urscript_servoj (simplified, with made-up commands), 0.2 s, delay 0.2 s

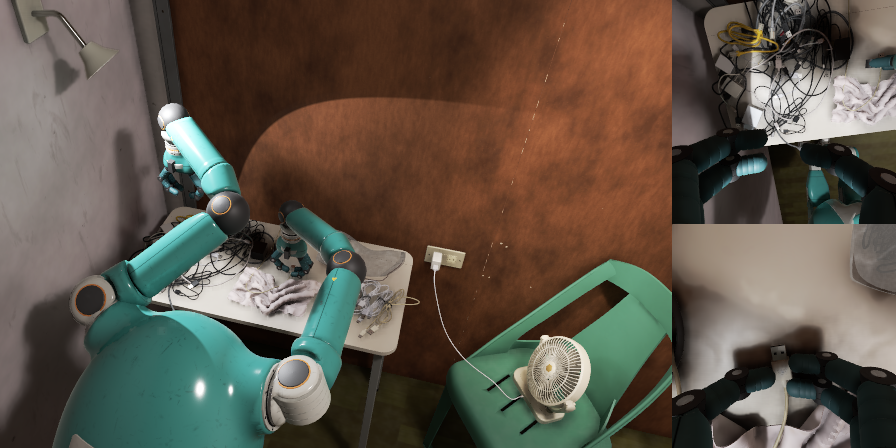R joints 125 25 -92 57 101 -78 141, 605 42 0, 1 0 -100, 13 -99 0, 9, tips 0 -16 129, 12 12 131, -12 9 130. L joints 157 -4 100 97 -116 -103 28, 496 303 273, 0 0 -100, 0 -100 0, 27, tips 0 23 130, 12 -22 130, -12 -22 130. Torso joints 297. Camera -448 -496 1249, 70 27 -66, 41 -91 6
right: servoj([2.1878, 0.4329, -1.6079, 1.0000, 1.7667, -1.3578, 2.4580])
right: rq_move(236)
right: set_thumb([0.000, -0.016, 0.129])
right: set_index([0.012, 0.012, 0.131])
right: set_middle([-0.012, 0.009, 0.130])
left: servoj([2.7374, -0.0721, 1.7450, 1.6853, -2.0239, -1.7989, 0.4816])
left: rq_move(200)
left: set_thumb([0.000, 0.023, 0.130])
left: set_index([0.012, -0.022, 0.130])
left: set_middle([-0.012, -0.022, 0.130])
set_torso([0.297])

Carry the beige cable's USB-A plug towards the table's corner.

right: servoj([2.1954, 0.4312, -1.6006, 0.9918, 1.7739, -1.3741, 2.4396])
right: rq_move(255)
right: set_thumb([0.000, -0.009, 0.126])
right: set_index([0.012, 0.006, 0.128])
right: set_middle([-0.012, 0.005, 0.128])
left: rq_move(201)
left: set_index([0.012, -0.021, 0.130])
left: set_middle([-0.012, -0.021, 0.130])
